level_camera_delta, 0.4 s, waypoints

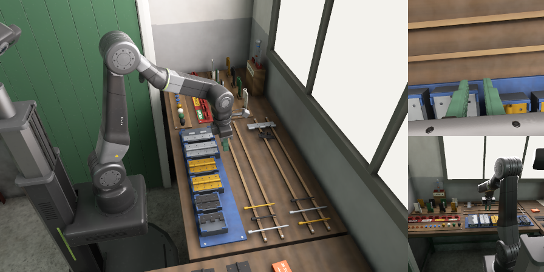R 69 815 912, 10 100 2, 18 0 -98, 21. Base. Camera 881, -1 64 77, 100 2 0

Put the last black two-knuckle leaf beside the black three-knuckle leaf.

R622503598497500506500 B500500500
